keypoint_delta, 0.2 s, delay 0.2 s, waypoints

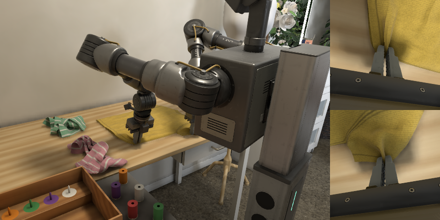R 155 596 1174, -11 98 13, 79 1 61, 4. L -102 596 1070, -17 96 21, 79 1 61, 7. Base. Camera 1392, 1 39 92, 100 -4 0

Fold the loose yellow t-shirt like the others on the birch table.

R498498502503500503497500497 L499500502505500503499500497 B500500500
